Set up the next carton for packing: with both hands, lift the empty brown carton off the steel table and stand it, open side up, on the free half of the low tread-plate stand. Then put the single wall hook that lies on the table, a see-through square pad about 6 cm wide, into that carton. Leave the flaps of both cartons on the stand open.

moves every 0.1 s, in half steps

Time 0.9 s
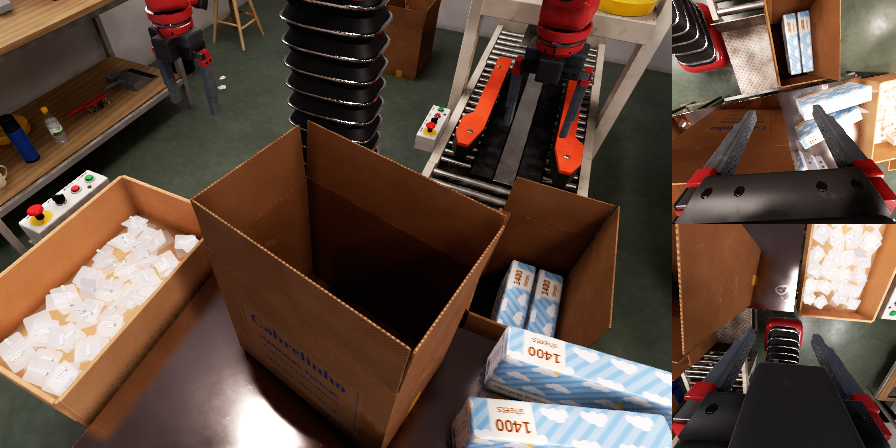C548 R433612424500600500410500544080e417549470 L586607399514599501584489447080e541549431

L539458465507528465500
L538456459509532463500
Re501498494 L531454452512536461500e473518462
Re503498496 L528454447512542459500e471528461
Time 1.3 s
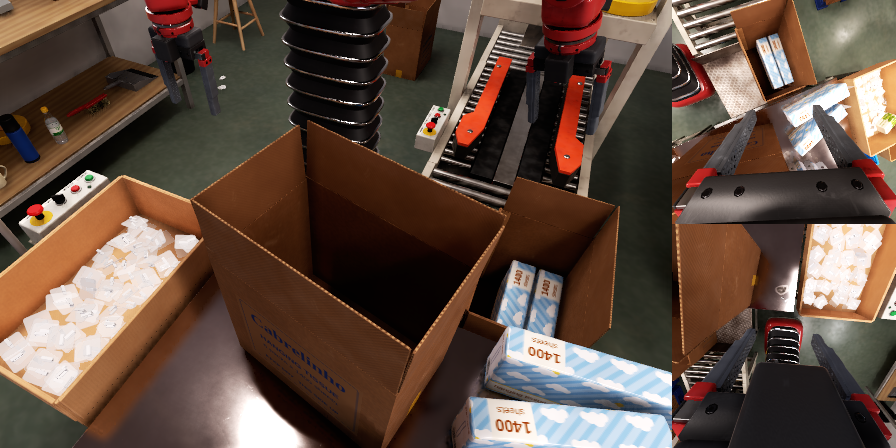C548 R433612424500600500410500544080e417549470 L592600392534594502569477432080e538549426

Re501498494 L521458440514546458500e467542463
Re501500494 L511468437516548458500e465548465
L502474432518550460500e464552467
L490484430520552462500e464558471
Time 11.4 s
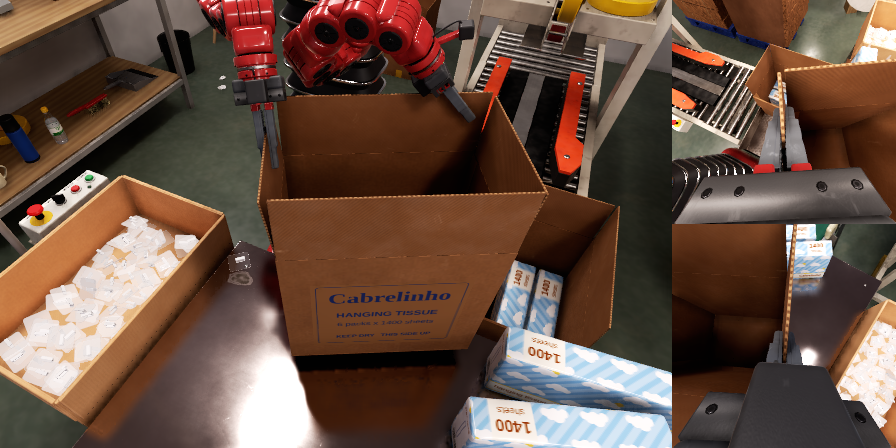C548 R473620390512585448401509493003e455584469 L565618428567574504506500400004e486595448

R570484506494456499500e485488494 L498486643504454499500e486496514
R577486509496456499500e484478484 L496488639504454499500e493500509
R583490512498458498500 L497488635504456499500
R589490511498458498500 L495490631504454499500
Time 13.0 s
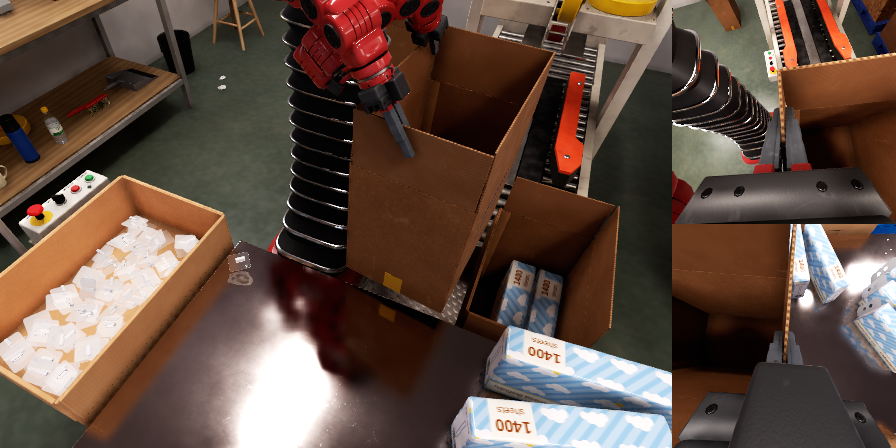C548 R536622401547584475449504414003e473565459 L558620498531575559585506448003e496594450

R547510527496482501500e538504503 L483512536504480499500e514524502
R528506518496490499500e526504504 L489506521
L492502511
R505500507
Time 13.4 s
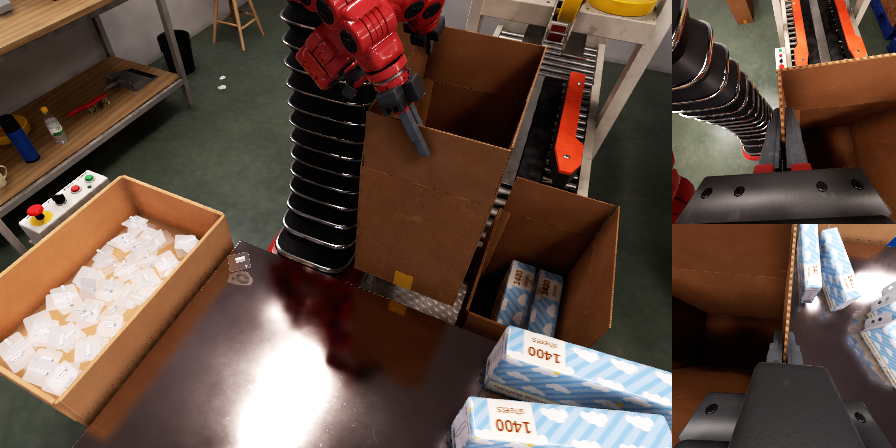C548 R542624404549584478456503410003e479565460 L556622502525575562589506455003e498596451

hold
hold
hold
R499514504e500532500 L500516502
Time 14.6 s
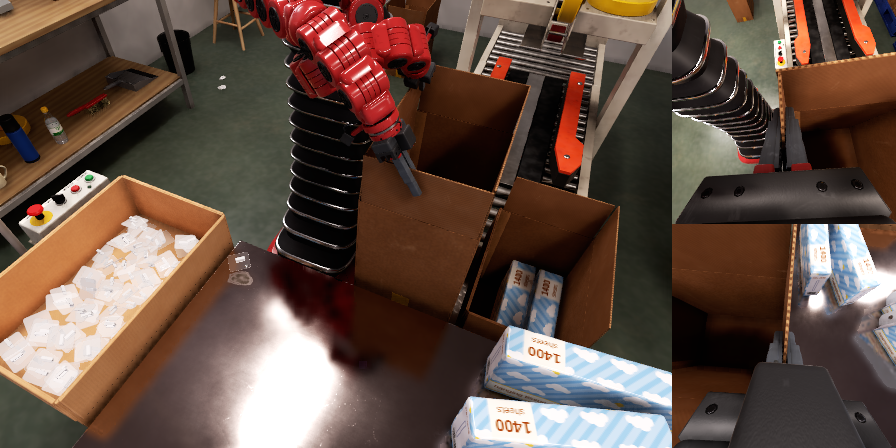C548 R542650404550584479457503410003e480584460 L555649502526573563590506456004e492615464

R495568503e531528509 L493566503497500492500e477546545
R497544504e529508508 L493542503
R497520504e522498503
Re510498501 L497504504
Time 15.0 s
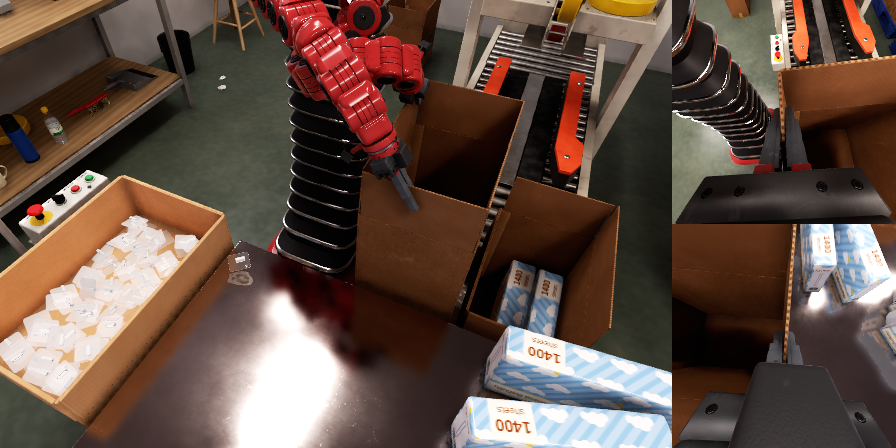C548 R541659404549584478456502410003e484587461 L554658502528573562590502456004e489621470

hold
R499496504498500500500
hold
hold
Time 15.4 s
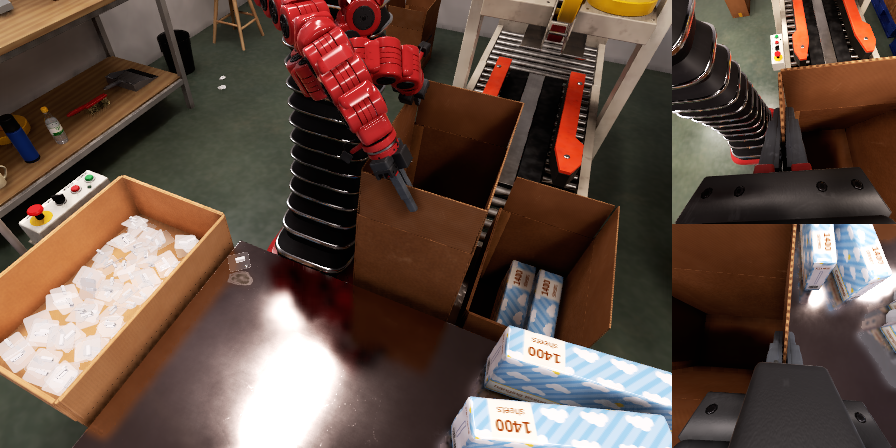C548 R541660404549584478456502410003e485587461 L554658502528573562590503456004e489621470

hold
Re499504496 L498498502
R498504502e497504495 L498506502e498512498
R498514502e497514495 L498516502e500522498
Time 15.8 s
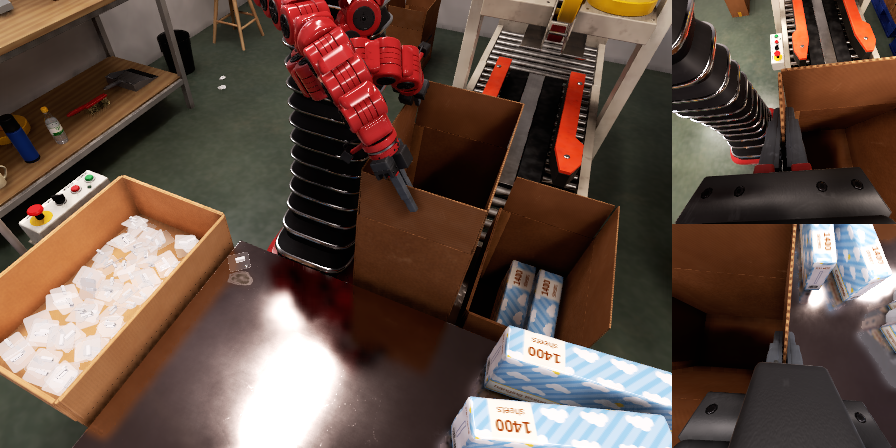C548 R541660404549584478456502410003e485587461 L554659502528573562590502456004e489621470

R499528504e496530497 L498530502e500536498
R499540504e498550500 L498540502e502548500
R499554504e495576503 L500554502e501558504
R499562504e497584506 L500560502e501564504
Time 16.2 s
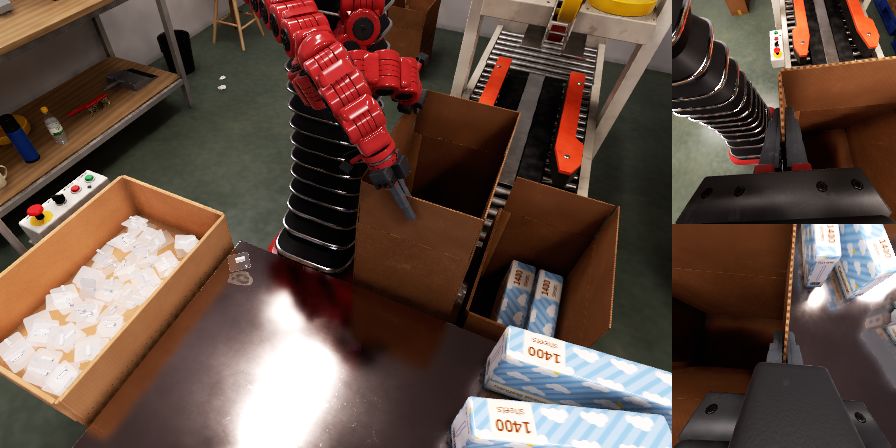C548 R541668404549584478456502410003e484594461 L554666502528573562590503456004e489627471

R500562502e497580504 L500562502e500564502
R499560504e498572502 L498560502e500566502
R499558504e498566500 L498556502e500564500
R499556504e498564500 L498554502e500564498
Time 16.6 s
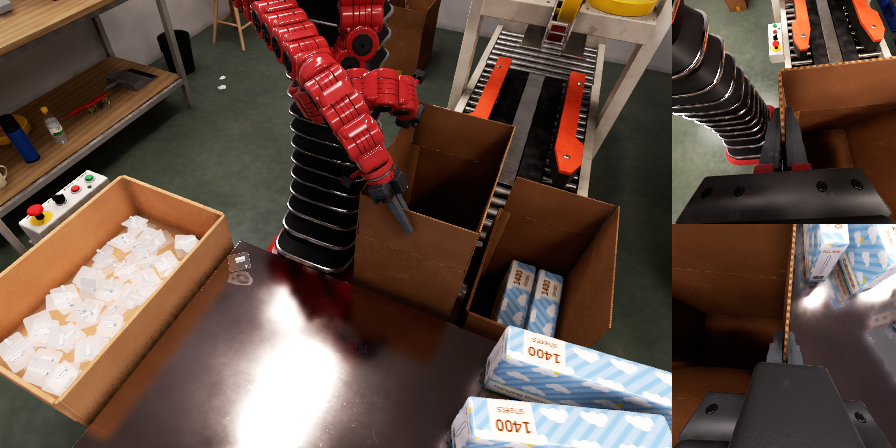C548 R541678404549584477456501410003e484605462 L554677502528574562590502456003e489637471

R499558504e498566500 L500556502e500566500
R499558504e498566502 L500556502e500566500
R497560504e498566502 L500558502e500566500
R498558502e498566500 L498556502e500564500
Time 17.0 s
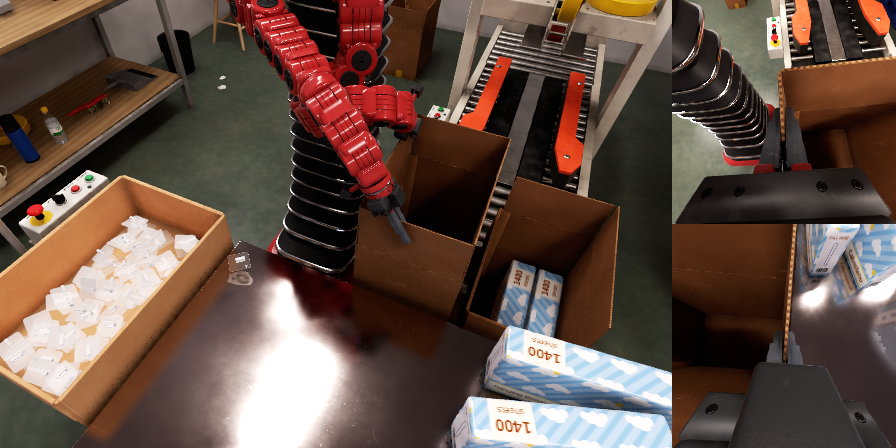C548 R541688404549584477456501410003e484615462 L554687502528574562590502456003e489647471

R498558502e498566500 L498556502e500564500
R499560504e498568502 L498558502e500566500
R499558504e498566500 L500558502e502566500
R499556504e498564500 L500556502e502564498
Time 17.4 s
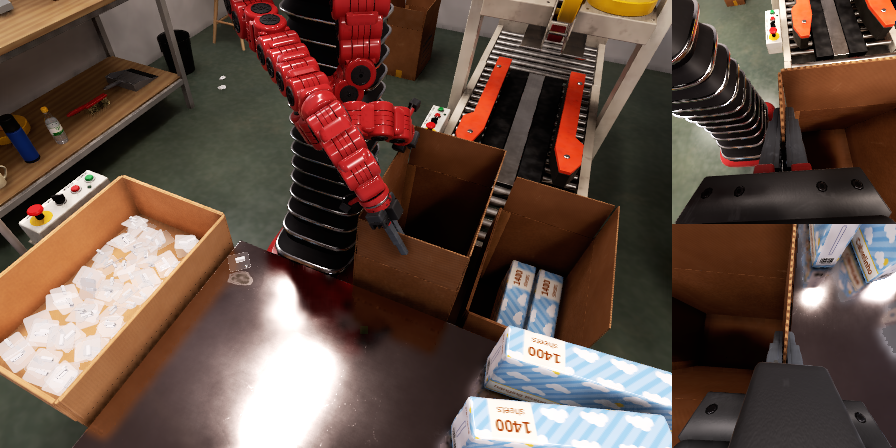C548 R541698404549584477456501410003e484625462 L554697502528573562590502456003e489657471

R500554502e498564500 L500554502e502562498
R500556502e498566500 L498556502e500564500
R499558504e498568502 L497558504e500566500
R499558504e498568500 L498558502e502566500
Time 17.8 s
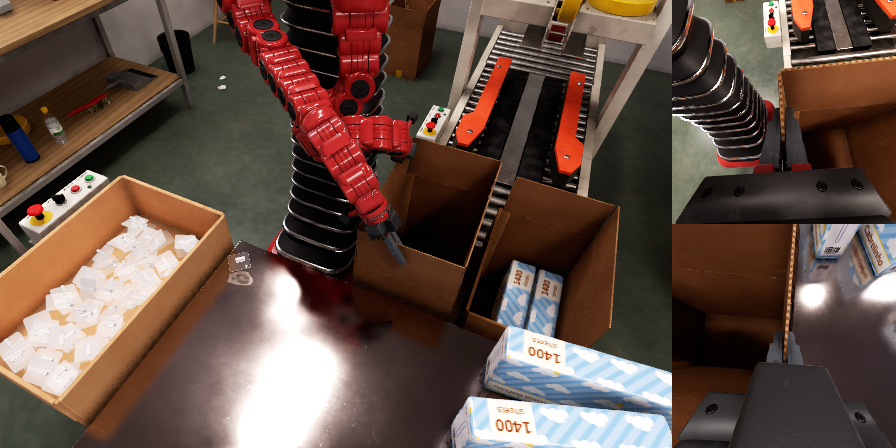C548 R541708404549584477456501410003e484635462 L554706502528574562590502456003e489667471

R500556502e498564500 L500554502e502564498
R500550502e498552498 L500548502e503560496
R500540502e499532494 L500540502e501554492
R500528502e499528496 L500528502e501540494
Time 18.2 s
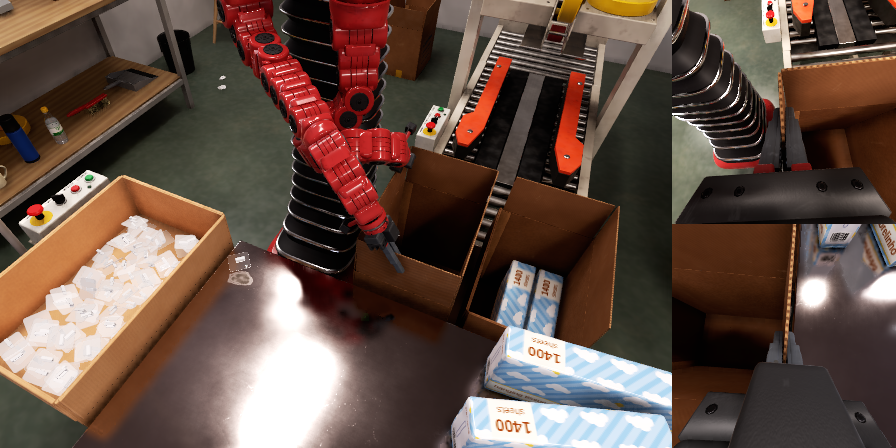C548 R541716404549585478456502410003e484643461 L554714502529573562590502456004e489676471

R500514502e498520498 Le501526496
Re498514500 L498504502
hold
hold
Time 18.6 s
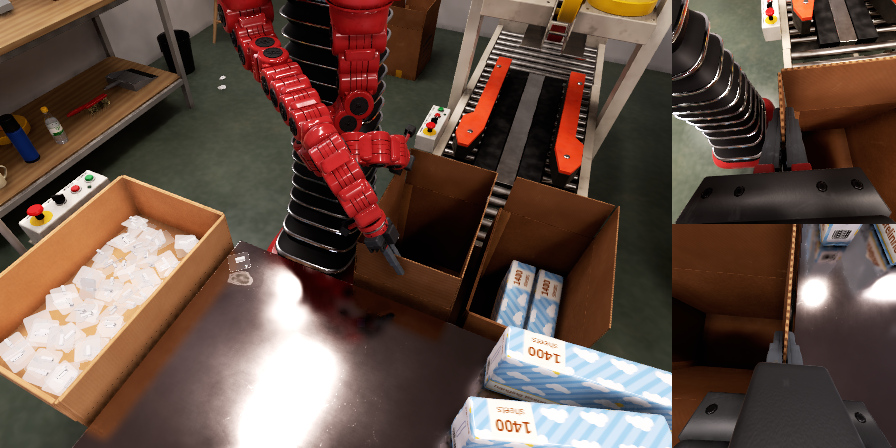C548 R541718404549584478456502410003e484645461 L554716502528574561590502456004e489679470

hold
R498500502498500500526 L500498502500500500526
hold
hold
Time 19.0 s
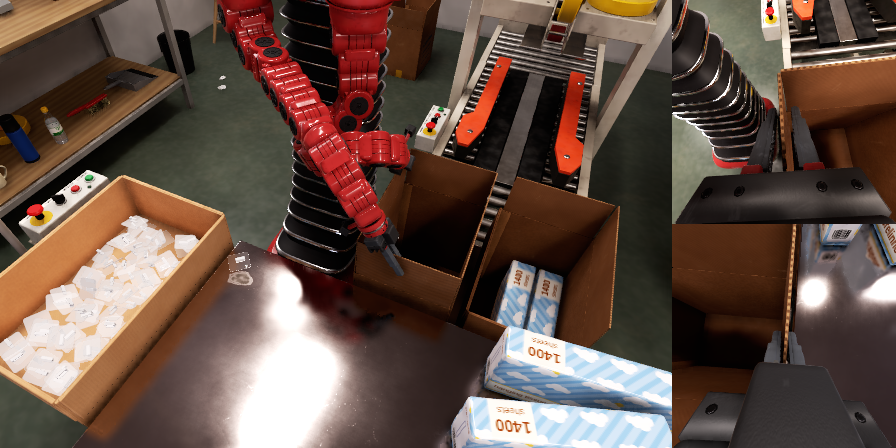C548 R541718404549584477456501410015e484645461 L554716502528574561590502456026e489679470

R500498502
hold
hold
R497496504
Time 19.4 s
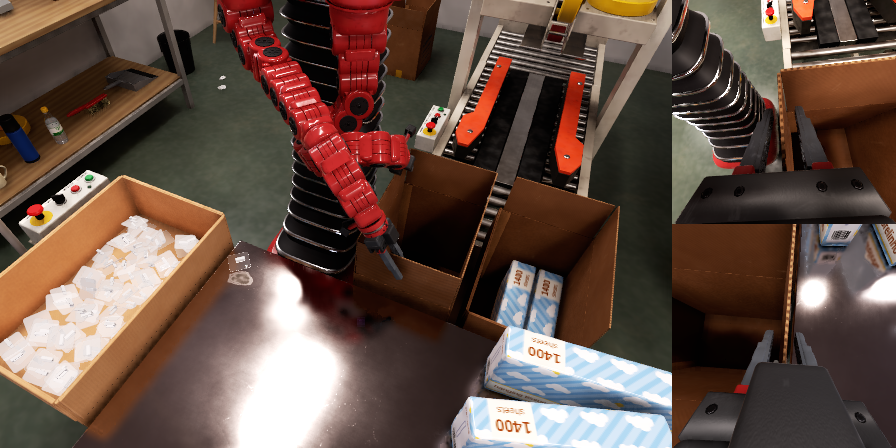C548 R541718404549584477456501410029e485644461 L554716502528574561590502456030e489679470

R493472505504500501500 L501490506505500497500
R487440508508498503500 L503480508507498495500
R474402512510496503500 L504466513511498492500
R459382516511496506500 L506454515513496492500e502496488
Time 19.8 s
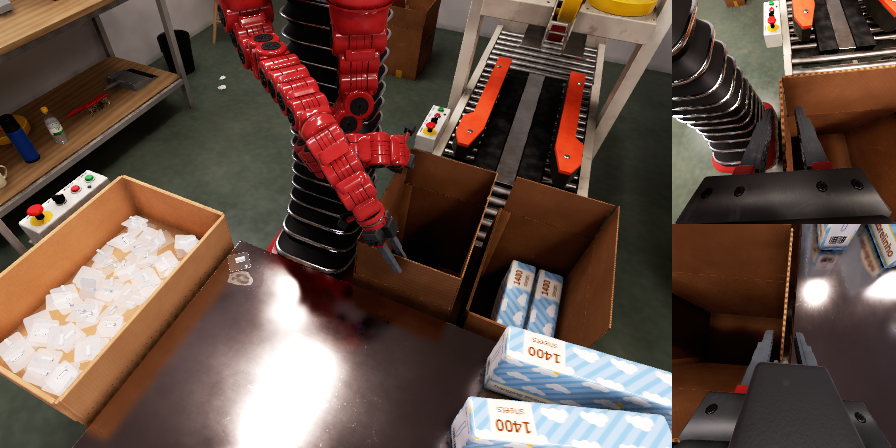C548 R539709404548585480457503410029e484637460 L555713503530570565590501457030e489680470

R434390497509500505500 L508438515516498488500e500494484
R410414469505504507500 L510422518520496485500e499486480
R389444442499508506500 L506420511518498484500e493484481
R377458430497510506500 L502430500512502488500
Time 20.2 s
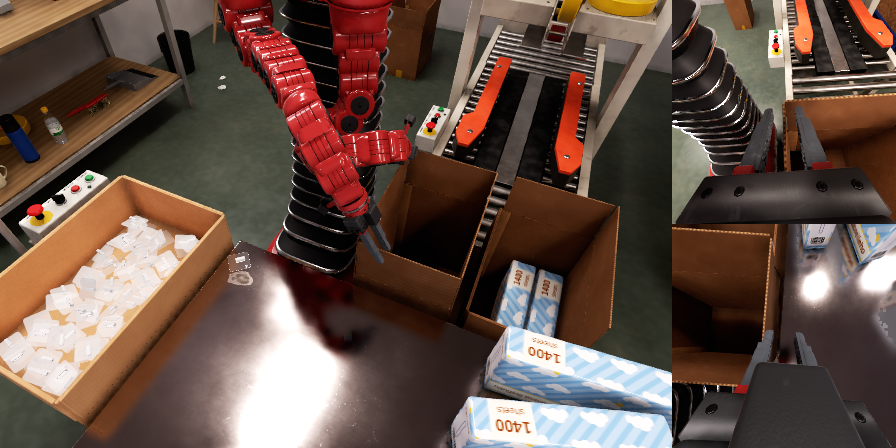C548 R525695399545587480454504411029e477621457 L556701505534561572591499458030e489678467

R371466431495512505500e432518478 L489448480499510492500
R366468436495514505500e430526480 L475464460489516494500
R363468444495516505500e430536484 L460476442480522499500
R360470447495516505500e420540482 L450484428476524501500
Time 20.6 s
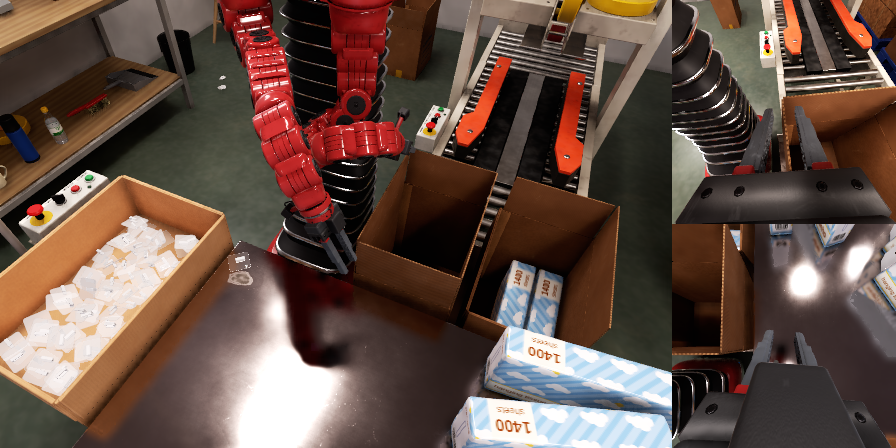C548 R504690388541588475448500415029e465623453 L552696498541564564587494451030e483673467

R359474455495516505500e415530484 L441492421473526504500
R357474457495516505500e408506483 L435498418473526504500
R356476465497518504500e405490484 L427502417473526506500
R355472469497518504500e409480489 L423506418471526508503
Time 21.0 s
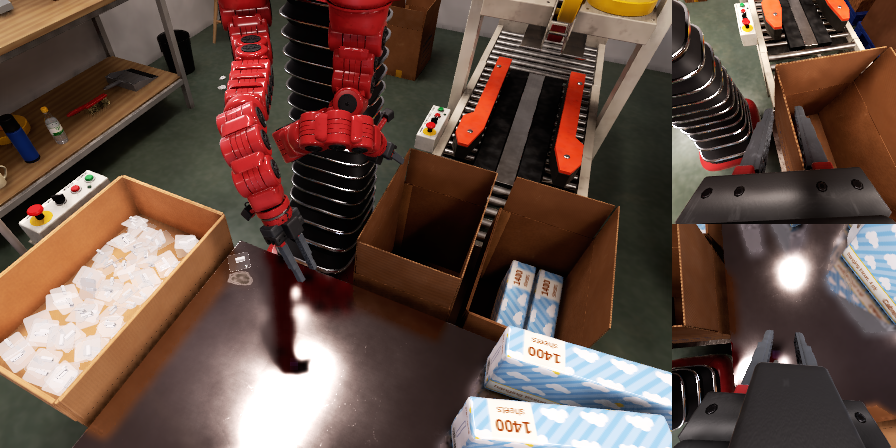C548 R481687380536588470440497420029e452627451 L542695484548574547579487440030e471667470

R352474475497518504500e410478493 L417512419470528512500e430462551
R351478481497518506500e412478495 L413518417470528514500e434462553
R351478485497518504500e407484499 L407526416469528516500
R350480490497520504500e409484501 L401534415469528518500
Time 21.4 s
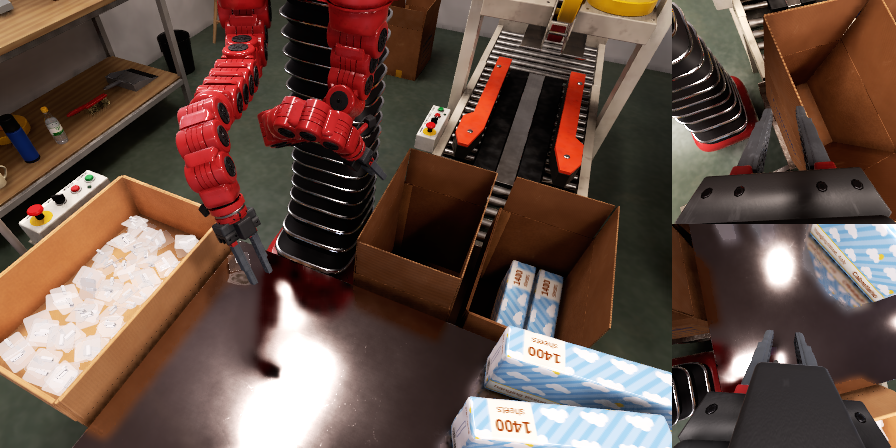C548 R458683376530589465432494427029e438625450 L528698471549583526570481431033e460661479

R349482494497520504500e415484504 L397542418469526522500
R351484499497520504500e420478507 L392544420468526524500
R352484505499520504500 L386546423470524528500
R351486511499520504500 L379548428473524531500
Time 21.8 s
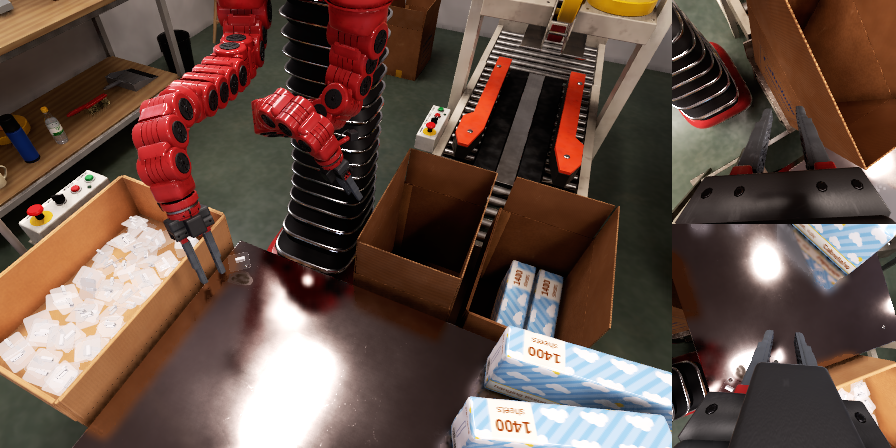C548 R433681375525589461425492435029e424623451 L511706457540591505562477425033e455660488

R350484517499522504500e419490517 L373548431475522533500e488506541
R349484523499522504500e414502520 L368546436477522535500e493516531
R351488527500522502500e412512524 L365544442478522539500e496516528
R352488529498522502500e409496525 L362542446480522542500e503518523
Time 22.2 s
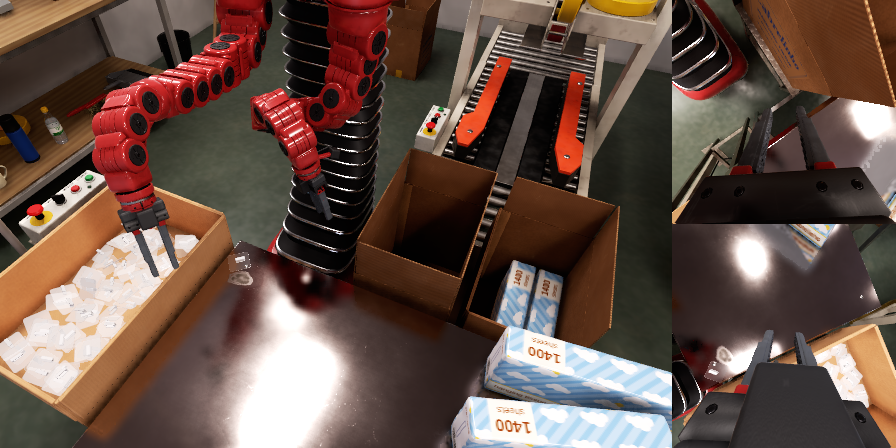C548 R409679377518589458417491444029e411622454 L490713447522597490556479420033e453661494

R355492536500522502500e417492526 L360538449482522544500e505512519
R355492540500522502500e423484527 L357534453484520544500e506518513
R356492544500522502500 L356528459487520547500e510520503
R358492548500524502500 L360526464489520549500e516530498
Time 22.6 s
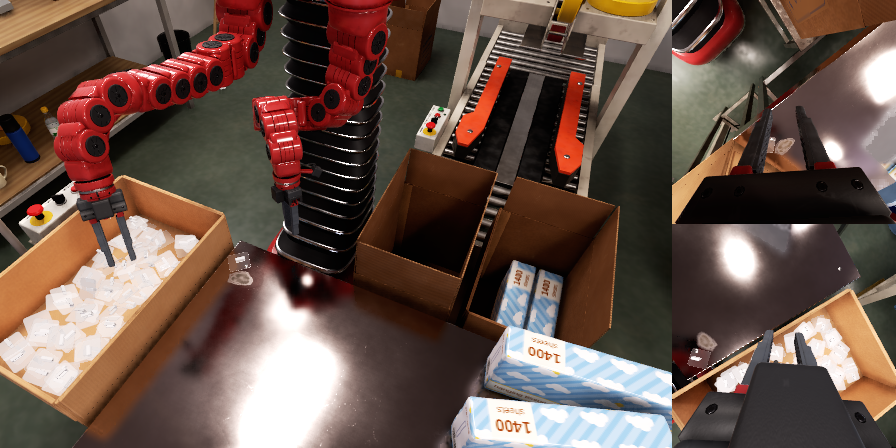C548 R385678383512589456411490455029e398622459 L467719439498598481552484416033e453664497

R360494557500524502500e424490536 L365522470491520549500e520530491
R364494559500524502500e426494538 L370520475493520549500e524538487
R370494562500522500500e423498541 L382516481495520546500e524538487
R378496561500522500500e425498542 L397514485496518544500e526536486
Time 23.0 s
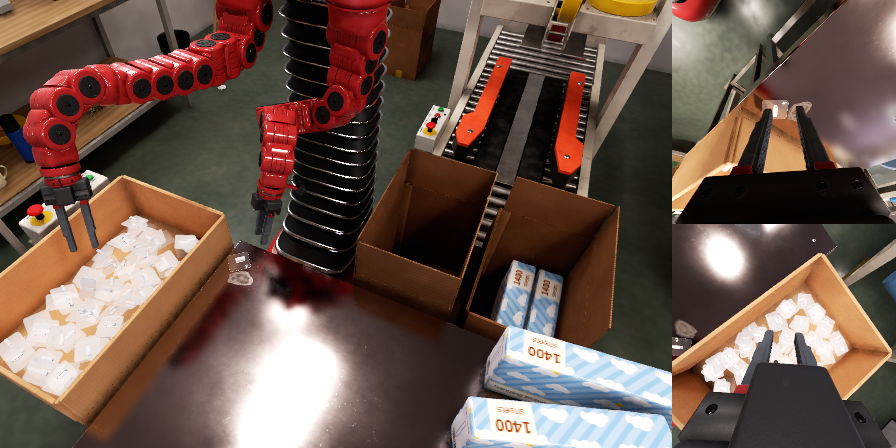C548 R363677392506589455406490467029e386622465 L446722434472594479545494411033e456669496

R397496556500518500500 L421512491497514538500e524530487
R414496548500516500500 L440508493497510532500e522524491
R445496532 L464504495499506522500
R471496520500506502500 L484500498
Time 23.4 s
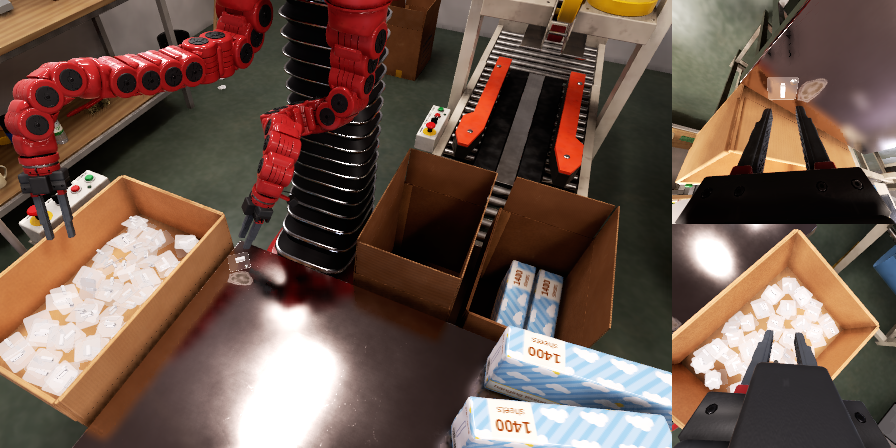C548 R349677399502589455404490475029e377621470 L436724433456588480540499408033e459673495

hold
R501498504
hold
hold
hold
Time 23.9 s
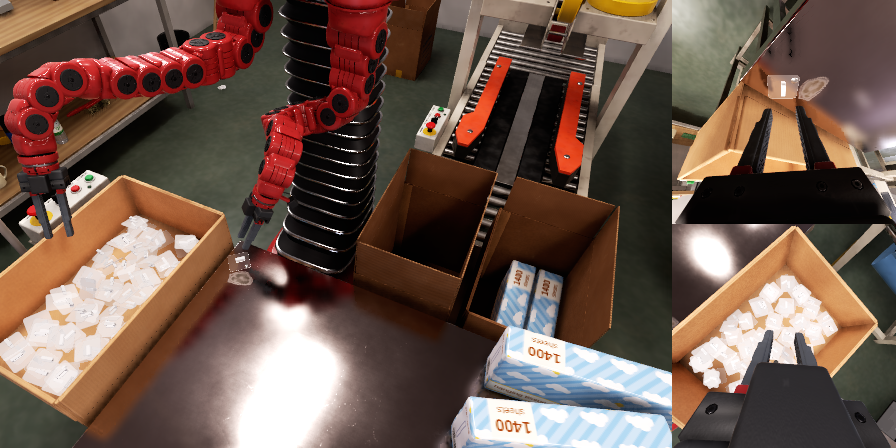C548 R349677399501589455404489475029e377622471 L436724433455587481539500408033e460673494

hold
R506496501 L504500501
L504500499
hold
R504496501
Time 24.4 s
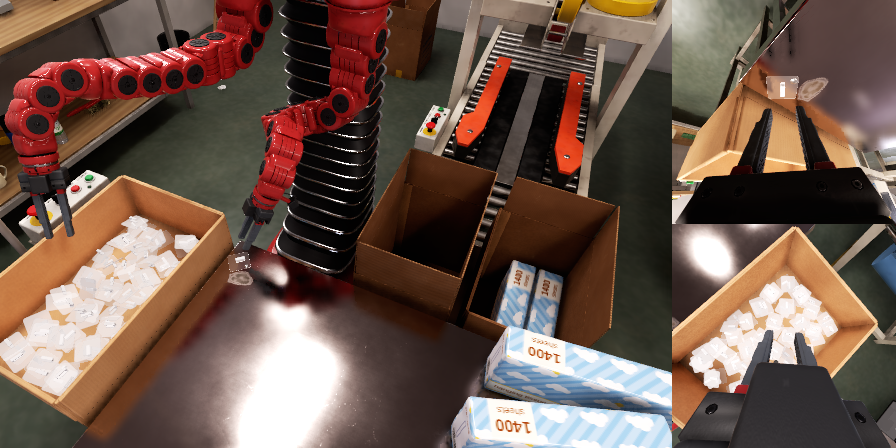C548 R349677399501589455404489475029e377622470 L436724433455587481540500408033e460674494

hold
hold
hold
L496514499500502498500e505518493
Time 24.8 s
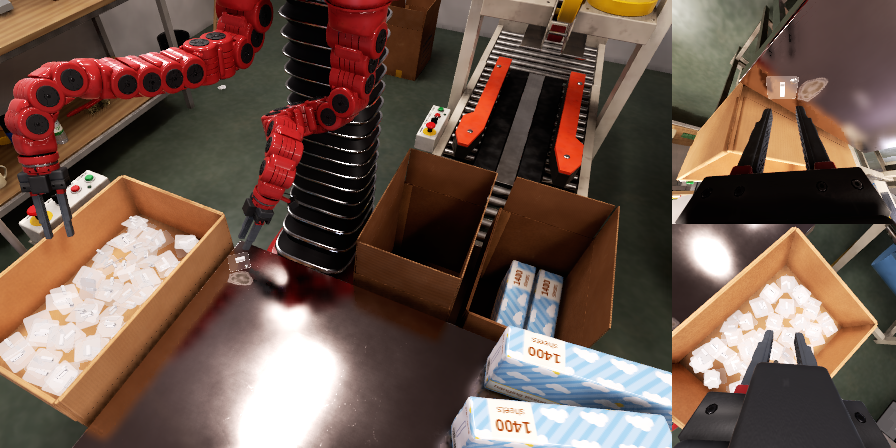C548 R349677399501589455404489475029e377622470 L436724433455587481540500408033e460674494

L490534497501504494500e506532485
L487556494504506488500e507540481
L485566494506508487500e509546477
L486564496e511546477
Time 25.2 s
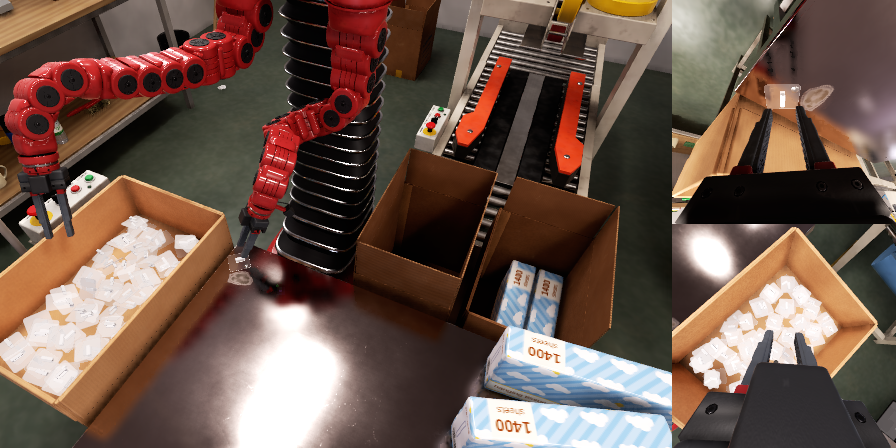C548 R349677399501589455404489475029e377622470 L434733432459590484536500407033e461679492

L488558496503504494500e512542486
L492544497
L494530499
L498516500
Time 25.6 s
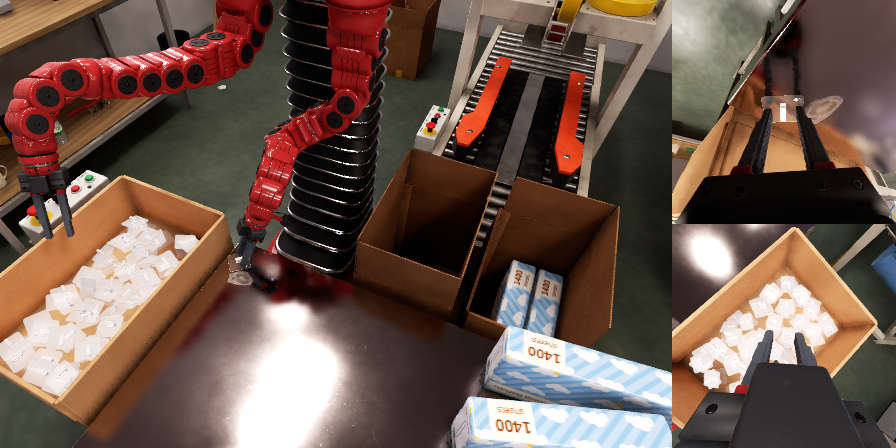C548 R349677399501589455404489475029e377622470 L432741431461591486535500406033e462685490

hold
hold
L502498500500500500474
hold
hold
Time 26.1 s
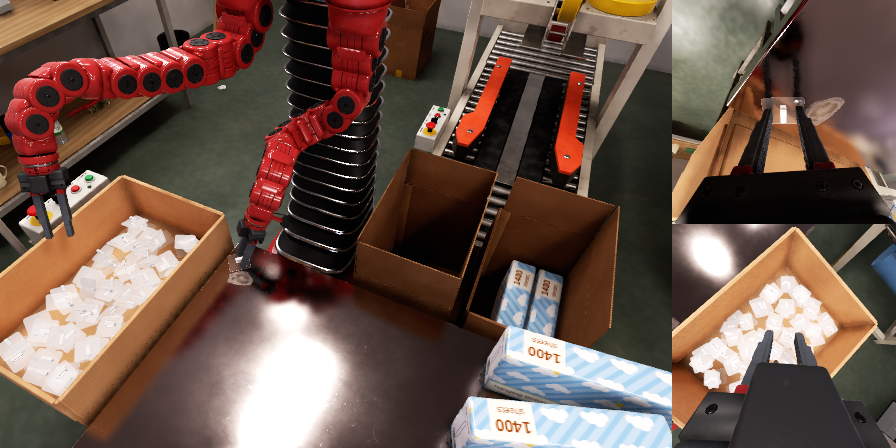C548 R349677399501589455404489475029e377622470 L432741431461591485535500406026e463685490

hold
hold
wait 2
L500498502498500500497
L500498502498500500504
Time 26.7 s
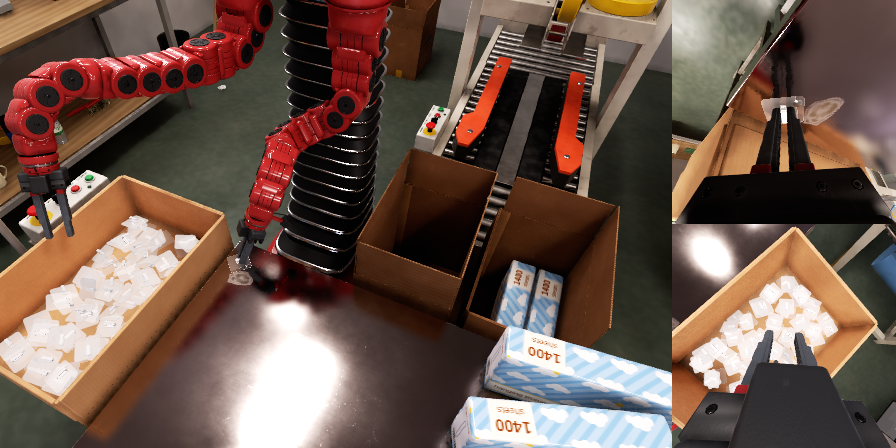C548 R349677399501589455404489475029e377622470 L432741431461591485535500406007e463685490

hold
L502498500500500500500
hold
hold
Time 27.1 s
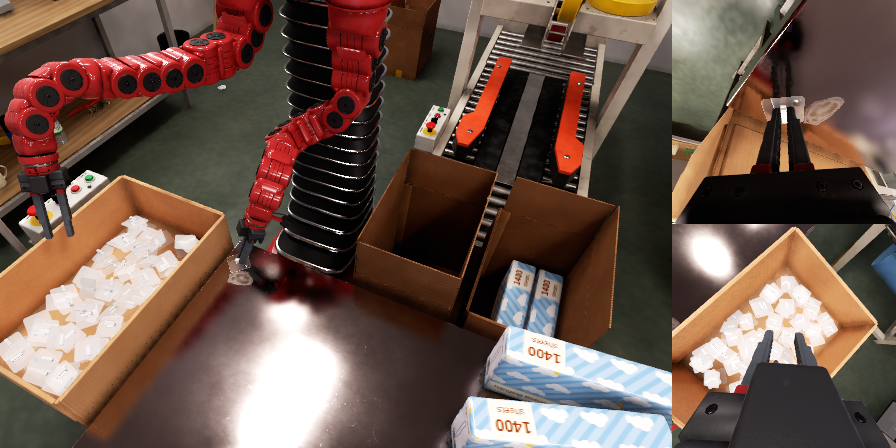C548 R349677399501589455404489475029e377622470 L432741431461591485535500406007e463685490

hold
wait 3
L503482492500500502500
L505464482501498504500
L509438463503498507500
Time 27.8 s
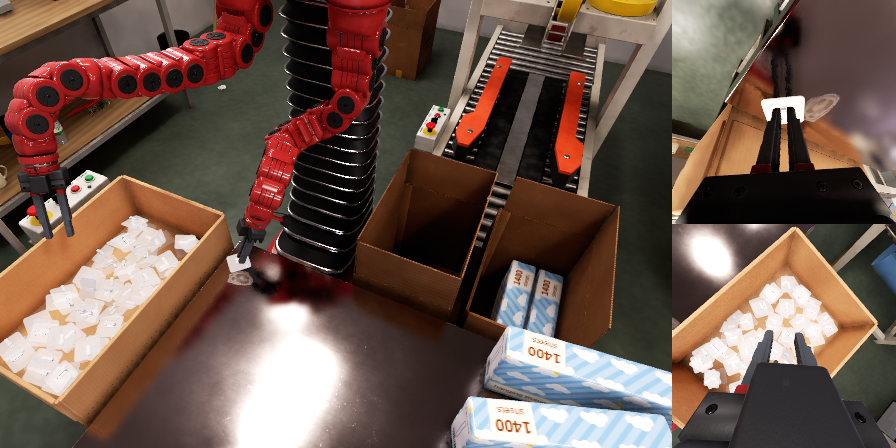C548 R349677399501589455404489475029e377622470 L432739430460590485536500407007e463684489

L514424443507496509500
L524422415508494511500
L535436394512492516500
L550456378514492516500
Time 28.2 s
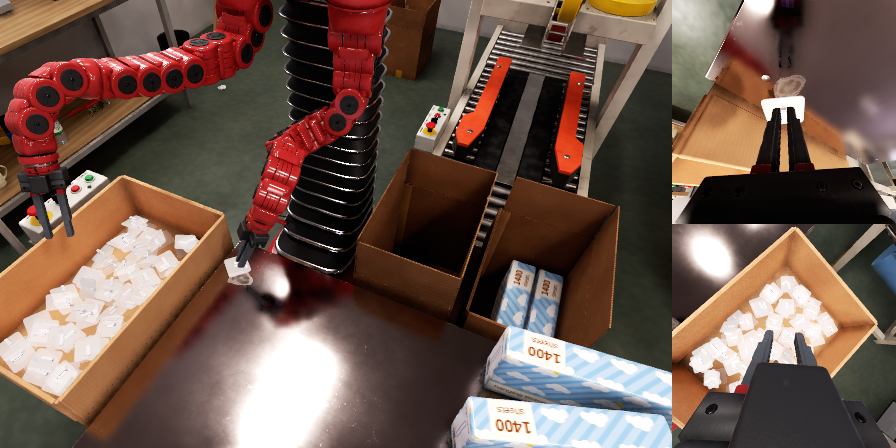C548 R349677399501589455404489475029e377622470 L436728416455589488539507408007e465678475

L562472376516494518500
L583480387518496517500
L599476401519496519500
L614468423522496517500
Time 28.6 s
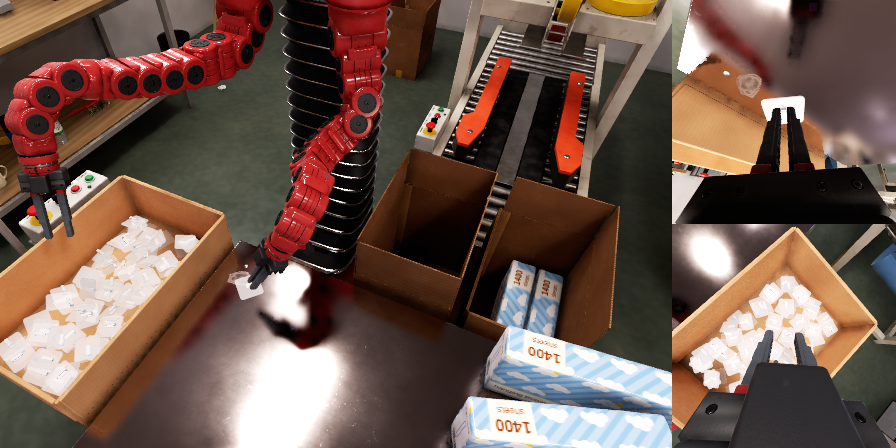C548 R349677399501589455404489475029e377622470 L448724398449586496540519410007e484675452

L625454443524496518500
L632444465524496516500e688446416
L636438483524496514500e687434436
L637432500523496511500e682424456
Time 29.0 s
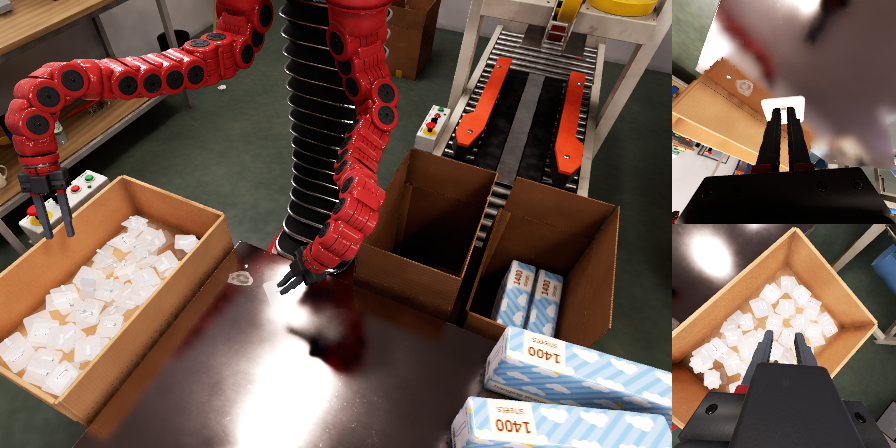C548 R349677399501589455404489475029e377622470 L469716391442582505540534415007e512667437

L635430513521496511500e672424472
L632430523521496509500e662420485
L631430529519494509500e654418496
L630428535519494507500e643410506
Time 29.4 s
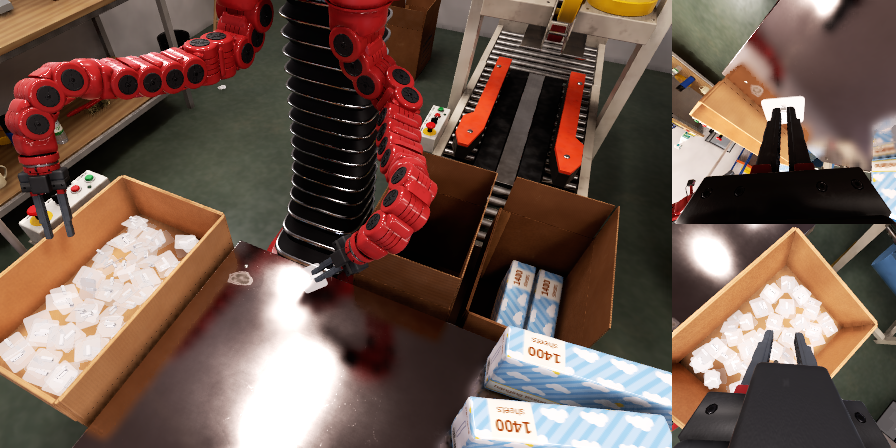C548 R349677399501589455404489475029e377622470 L490706394438578511540544420007e538655434

L631430541517492507500e635406515
L629432547517492507500e622402522
L628434551518490505500e609400526
L627440555516490502500
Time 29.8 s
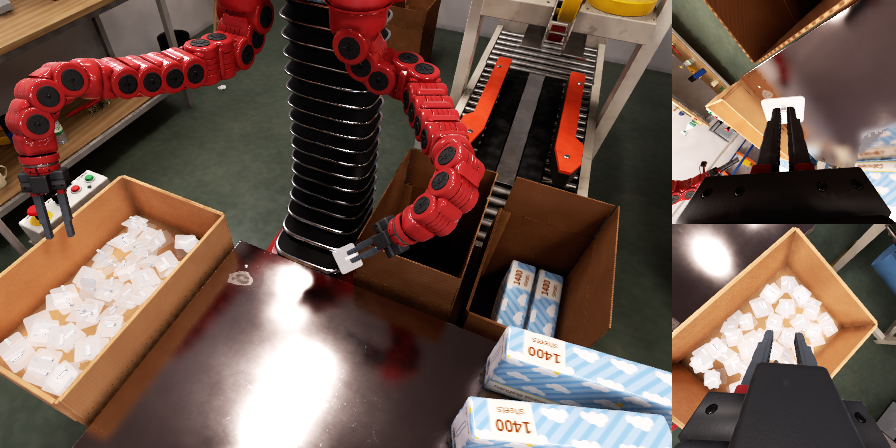C548 R349677399501589455404489475029e377622470 L511696401435575515543552426007e559640439

L629446559516490500500
Re498494500 L628464567518490499500e581448540
L625482575521490497500e575460541
L618512580521490493500e563470539
